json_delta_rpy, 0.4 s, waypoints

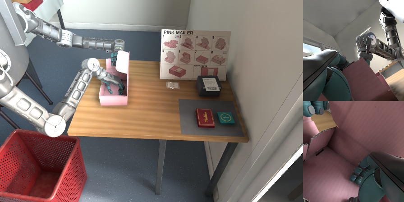R 489 8 17, 2 1 -100, 99 -13 2, 32, tips 6 23 123, 21 69 125, 4 72 125, -12 73 122. L 501 157 79, -14 -83 -54, 9 53 -84, 83, tips 14 2 124, 21 -95 126, 4 -95 125, -13 -96 122. Base. Camera 489 -960 861, 16 70 -70, 98 -20 2

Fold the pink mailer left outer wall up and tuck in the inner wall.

{"right": {"position": {"x": -4.7, "y": -1.1, "z": -18.2}, "rotation": {"roll": -0.4, "pitch": 0.0, "yaw": -0.2}, "grip": 0.36, "thumb": {"thumb_x": 8.6, "thumb_y": -0.6, "thumb_z": 1.7}, "index": {"index_x": 0.2, "index_y": 1.7, "index_z": 0.5}, "middle": {"middle_x": -0.2, "middle_y": -0.5, "middle_z": 0.5}, "ring": {"ring_x": 0.3, "ring_y": 0.3, "ring_z": 0.0}}, "left": {"position": {"x": -5.2, "y": -20.9, "z": 22.4}, "rotation": {"roll": -9.5, "pitch": 1.7, "yaw": -0.1}, "thumb": {"thumb_x": 0.1, "thumb_y": -0.5, "thumb_z": 0.1}, "index": {"index_x": 0.2, "index_y": 0.0, "index_z": 0.1}, "middle": {"middle_x": 0.0, "middle_y": 0.7, "middle_z": 0.1}}}
